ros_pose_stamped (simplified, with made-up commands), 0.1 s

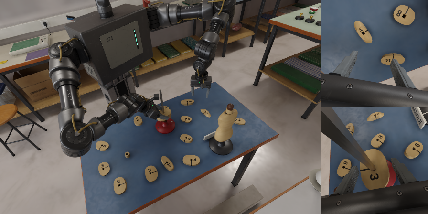R 364 -2 117, 23 64 -74, 94 -34 -1, 73. L 431 241 122, 0 0 -100, -87 -50 0, 73. Base. Camera 861 -409 809, -56 44 -71, 70 71 -11
right_pose: {position: {x: 0.3636, y: -0.0021, z: 0.1174}, orientation: {x: -0.764, y: -0.534, z: -0.296, w: 0.211}}
right_gripper: {position: 0.0728}
left_pose: {position: {x: 0.4311, y: 0.2409, z: 0.1220}, orientation: {x: 0.866, y: -0.500, z: 0.001, w: 0.002}}
left_gripper: {position: 0.0728}
base: {forward: 0.0000, left: 0.0000, turn_left: 0.000}

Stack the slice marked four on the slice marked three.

right_pose: {position: {x: 0.3624, y: -0.0047, z: 0.1186}, orientation: {x: -0.764, y: -0.534, z: -0.296, w: 0.211}}
left_pose: {position: {x: 0.4309, y: 0.2409, z: 0.1222}, orientation: {x: 0.866, y: -0.500, z: 0.001, w: 0.002}}
